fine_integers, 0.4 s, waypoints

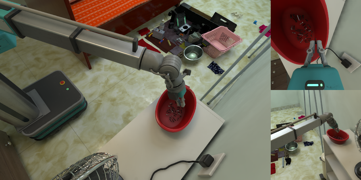R 483 -947 97, 11 -49 -87, 18 -85 50, 4. Camera 145 -992 649, 38 35 -86, 73 -69 4
48339,-94740,9710,26066,2728,775,432

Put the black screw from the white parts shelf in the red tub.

48339,-94732,4824,26063,2725,777,27
